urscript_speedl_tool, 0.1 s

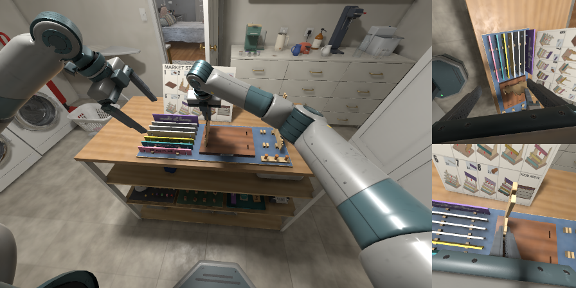R -38 416 593, 4 90 43, 100 0 -8, 6. L -239 297 447, 32 90 28, 7 -31 95, 128. Base. Head 4 45. Camera 1391, 0 71 71, 100 0 0

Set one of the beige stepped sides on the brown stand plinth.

speedl(in_tool([-0.010, 0.008, 0.021, 0.00, 0.00, 0.00]), a=5) # right
rq_move(255) # right
speedl(in_tool([0.000, 0.000, 0.000, 0.00, 0.00, 0.00]), a=5) # left
rq_move(0) # left
set_base([0.000, 0.000, 0.00])
set_head([0.00, 0.00])
